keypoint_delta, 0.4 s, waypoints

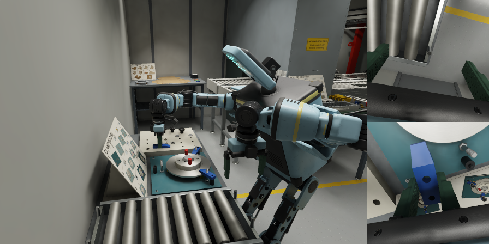R -127 511 1074, 0 100 0, 3 0 -100, 28. L 200 423 662, 1 100 0, 98 0 18, 110. Base. Camera 622, 0 34 94, 100 1 0

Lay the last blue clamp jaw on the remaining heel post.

R504511422496500486503501515 L500500500 B500500500
